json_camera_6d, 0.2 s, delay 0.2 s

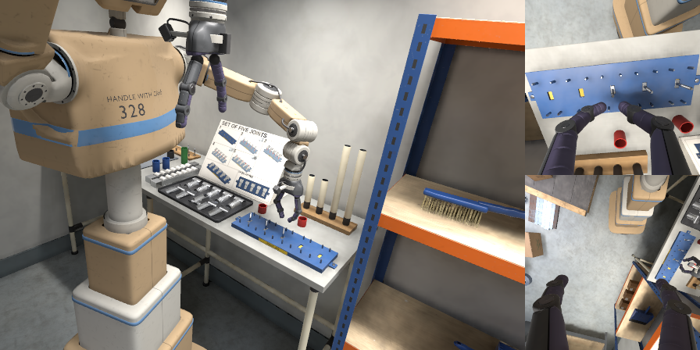R -105 -114 595, -11 91 39, 34 -33 88, 126, tips 0 -74 146, 0 74 147. L 82 143 1146, -11 91 39, -76 -33 56, 17, tips 0 17 146, 0 -17 147. Base. Camera 670, 10 -92 -39
{"right": {"position": [-0.105, -0.114, 0.595], "rotation": [-0.935, -0.225, 0.274, 0.338, -0.335, 0.879], "gripper": 0.126, "thumb": [0.000, -0.074, 0.146], "index": [0.000, 0.074, 0.147]}, "left": {"position": [0.082, 0.143, 1.146], "rotation": [-0.642, 0.236, -0.730, -0.759, -0.330, 0.561], "gripper": 0.017, "thumb": [0.000, 0.017, 0.146], "index": [0.000, -0.017, 0.147]}, "base": [0.000, 0.000, 0.000]}

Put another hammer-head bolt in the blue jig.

{"right": {"position": [-0.104, -0.112, 0.591], "rotation": [-0.935, -0.226, 0.273, 0.338, -0.337, 0.879], "gripper": 0.126, "thumb": [0.000, -0.074, 0.146], "index": [0.000, 0.074, 0.147]}, "left": {"position": [0.083, 0.145, 1.143], "rotation": [-0.642, 0.237, -0.729, -0.759, -0.333, 0.560], "gripper": 0.017, "thumb": [0.000, 0.017, 0.146], "index": [0.000, -0.016, 0.147]}, "base": [-0.014, 0.012, 0.022]}
